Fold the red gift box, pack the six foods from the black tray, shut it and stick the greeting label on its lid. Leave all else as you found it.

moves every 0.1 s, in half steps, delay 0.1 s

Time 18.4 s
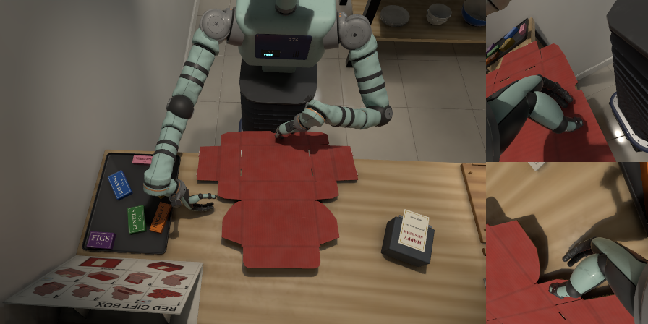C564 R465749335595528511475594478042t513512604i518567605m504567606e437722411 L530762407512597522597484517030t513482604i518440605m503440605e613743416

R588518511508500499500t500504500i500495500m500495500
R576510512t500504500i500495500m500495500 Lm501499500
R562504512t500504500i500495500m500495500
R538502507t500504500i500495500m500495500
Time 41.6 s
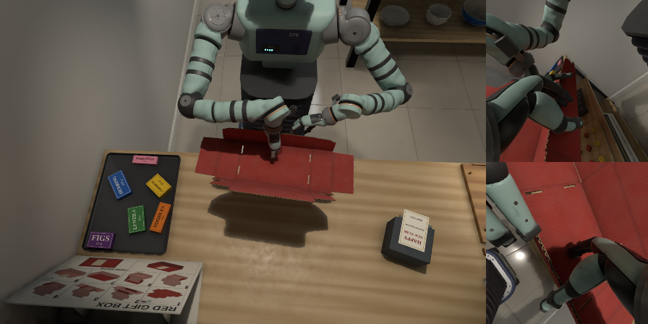C564 R515754393487588546511547413081t513489603i519593603m503589605e446717410 L541748403474596496596526510032t513482604i518440605m503436606e635740436

Rm501510499 L501498508m501503499
Ri501502499 Lm501503499
Rt499502501i500502499
Ri500500499
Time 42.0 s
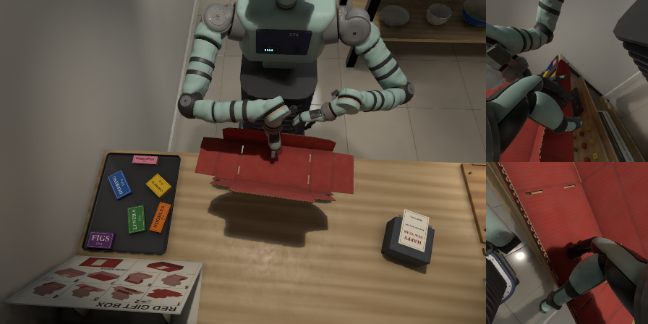C564 R515754393487588546511547413081t513487602i519593602m503589605e446717410 L542748405476597497596524510030t513482604i518440605m503439605e635739436

Rt499503501i500498501m501511499
Rt499504501i500496502 L497498499
Rt499505501i499492503
Ri499491503m501512499
Rt500504501i499490503
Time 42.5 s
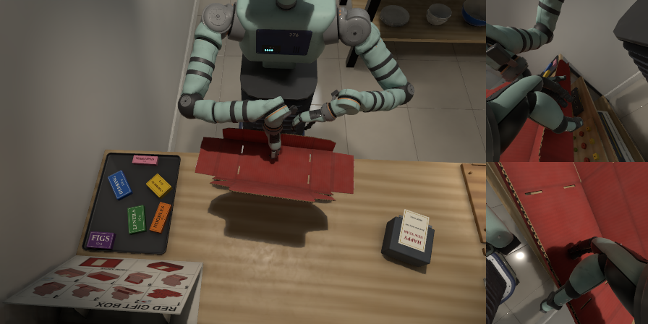C564 R515754393487588546511547413081t513489603i518589604m503588605e446717410 L541748405476597497596524510030t513482604i518440605m503439605e635739435

Ri500499501m502513498
Ri500504499m502514498
Ri500505499
hold
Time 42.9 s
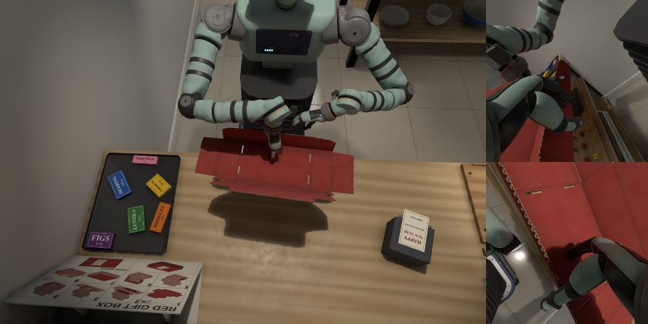C564 R515754393487588546511547413081t513491603i518587605m503588605e446717410 L541748405476597497596525510030t513482604i518440605m503439605e635739435

Rm502514498 L499498498
Rt500503501m502515498
hold
Rt500504500m502515497
Rm502515497
hold
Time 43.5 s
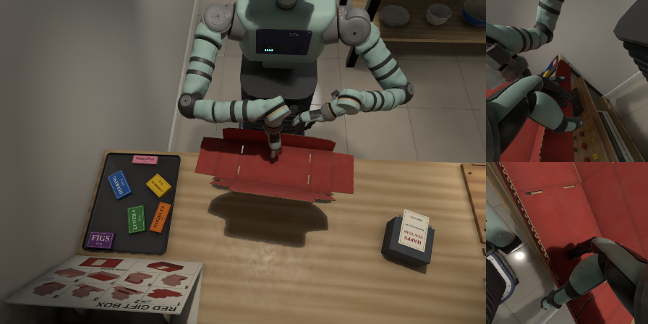C564 R515754393487588546511547413081t513492603i518589604m503589606e446717410 L541748405476597497596524510030t513482604i518440605m503439605e635739435

Rm502516497
hold
hold
Rm502516496
Rm502517496
hold
Rm502517496
hold
Rm502517496
hold
Rm502518496
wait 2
Rt499501500m502518495
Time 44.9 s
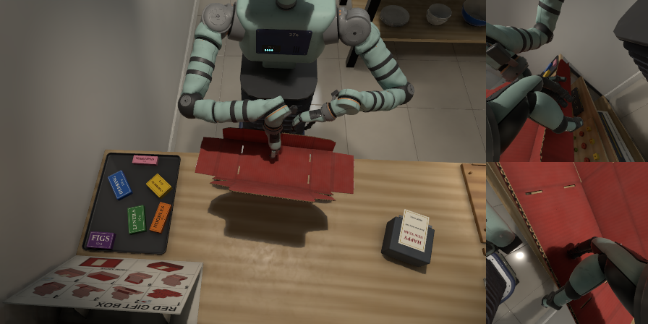C564 R515754393487588546511547413081t513494603i518589604m503589605e446717410 L541748405476597497596524510030t513482604i518440605m503439605e635739435

hold
hold
hold
Rm502519496
hold
hold
Rm502519495
hold
hold
hold
hold
hold
Rm502520495
hold
hold
hold
hold
Rm502520494
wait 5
Rm503521495
hold
hold
Rm503521494
hold
hold
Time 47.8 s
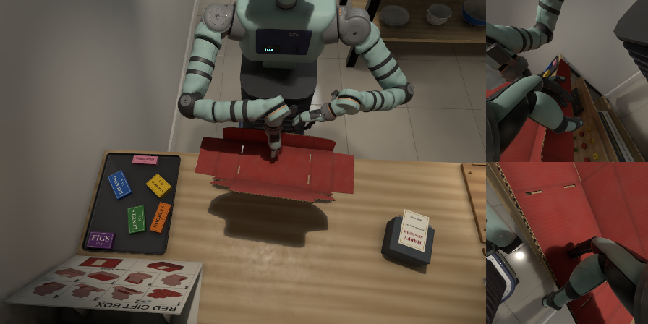C564 R515753393487588546511547413081t513494603i518589604m504589606e446717410 L541748405476597497596524510030t513482604i518440605m503439605e635739435

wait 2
Rt498501501m502521493
hold
R496514502513498499500 L524504494497502499500
R497510497521498497500 L568512485492504497500
R498508495527500497500t499503500 L598518478489504494500e555478568
R498508495529500496500t499502500 L608522476489504494500e550478572
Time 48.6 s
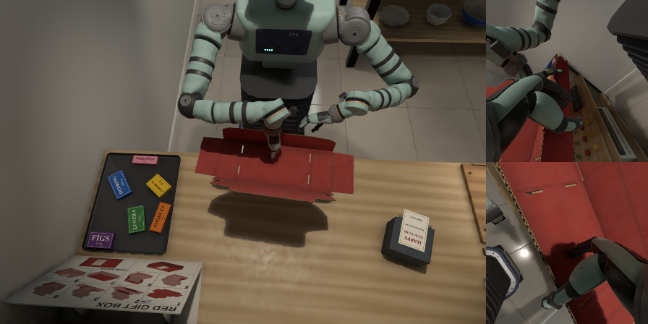C564 R514753393488584553512554417081t512493603i518589604m504590605e446716410 L554751402478597492597523507030t513482604i518440605m503439605e643736444

R497508497523500496500 L601524470485504496500e537484569
R497510499t500502500 L589524464479502496500e521496561
L560516453482502499500e504504524
L521504434495502502500e486508469
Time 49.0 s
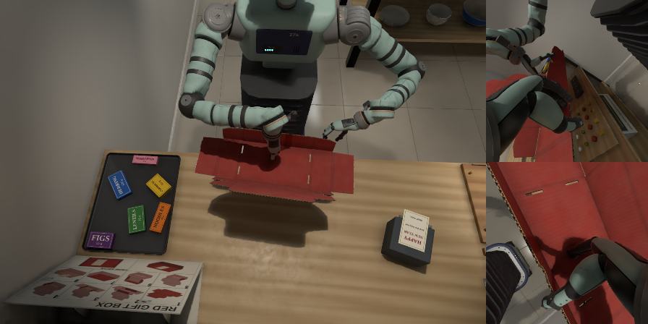C564 R514752392489580559513560421081t513493603i518589604m504590605e447716410 L572755396478596481597522502030t513482604i518440605m503439605e648734456

L485494423505502506500
R497512503508498499500m502520495 L463490427509502509500
R497512503 L447490441510504513500
L433492458511504515500
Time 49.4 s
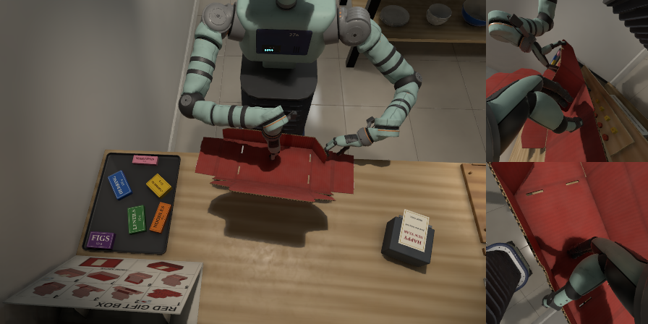C564 R514752392489580559513560421081t513494603i518589604m504589605e447716410 L566755379470595487595530500030t513482604i518440605m504440605e640737440

L425494479517506508500
L420496499523512496500m500500501
Rt500501501 L420498518528518485500
L427500537531520477500
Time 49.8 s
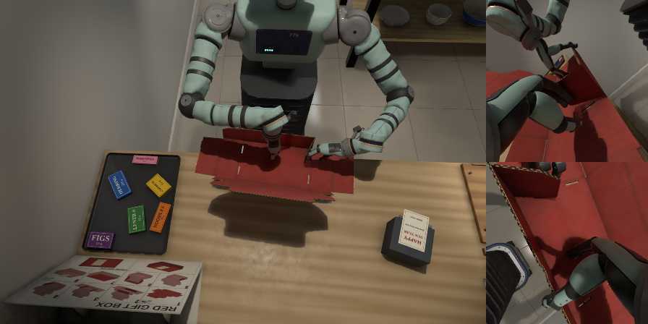C564 R514752392489580559513560421081t513493603i518589604m504589605e447716410 L549754378472596506596529496030t513482604i518440605m503439606e630735425

L448500536525516478500i500499501
L478498519510508489500m500500499
L514496492494496505500
Rt499502500m501521494 L552494464475482522500i500499500e531534554
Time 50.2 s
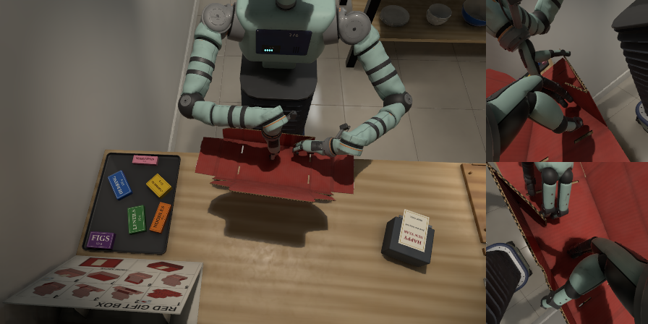C564 R514752392489580559513560421081t514492603i518589604m504590605e447716409 L543754383481597518598520492030t513482604i518440606m503440605e626731418

L580496458468476526500
L593500467473474514500
L578498474489468500500
Rt499502500 L551496468512460488500
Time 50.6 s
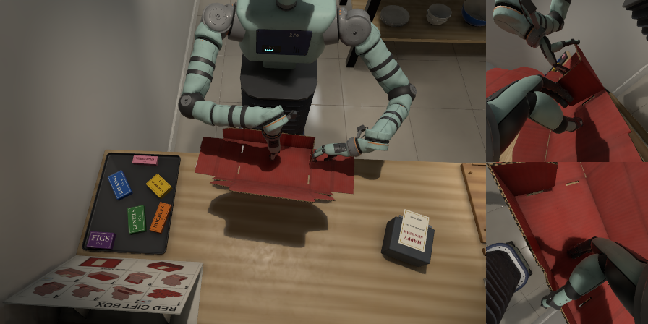C564 R514752392489580559513560421081t514493603i518589604m503590605e447716409 L560754375468595495595532505030t513482604i518439606m503440605e635737432

L532496464528454483500
L526496460532450483500
L526494460534450483500
L526494460532450483500
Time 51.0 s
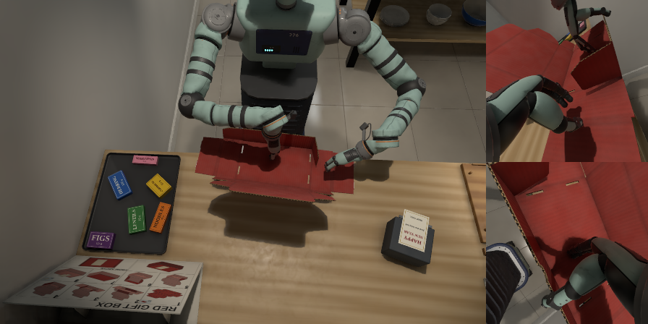C564 R514752392489580559513560421081t514493603i518589604m504590605e447716409 L569753366481598508587513548030t513482604i518439606m503439605e640727430

L523494459532450483500e494464468
Rt498502501 L522494457532450483500
L516494449530450484500
L507496433526450484500
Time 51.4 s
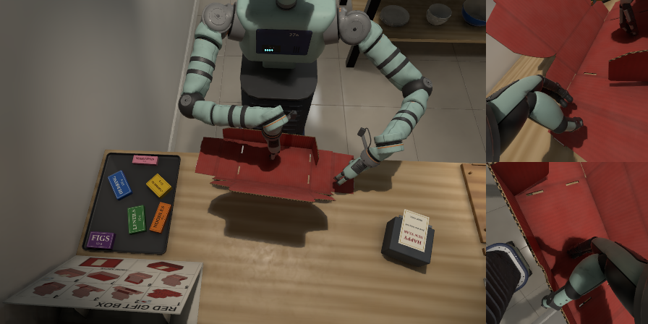C564 R514752392489580559513560421081t513493603i518589604m503590605e447716410 L574752357486596526562488577030t513482604i518439606m503439605e638718421

L492500418519452485500
Rt499502500 L474504409513456485500
L455506430508466490500
L433508473502484495500
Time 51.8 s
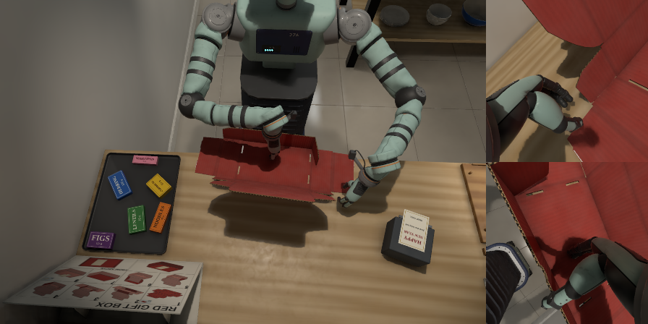C564 R514752392489580559513560421081t513492603i518589604m503590605e447716410 L571753341486593534535473590030t513482604i518439606m503439605e627714410

Rm501521493 L442506517496500500500
L480500553488508503500
L505494566480518509500
L510488557470532516500
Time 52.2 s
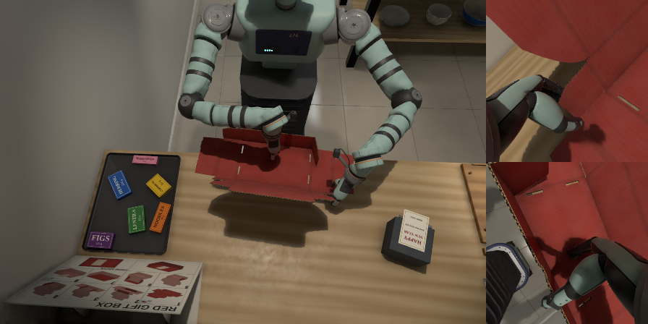C564 R514752392489580559513560421081t513493603i518589604m504590605e447716410 L563754348485595526538481590031t513482604i518439606m503439605e628716412

L504488549463542521500i500501500
L496488546463544525500
L489488540466546522500e522542549
L482488532470550511500e503534527
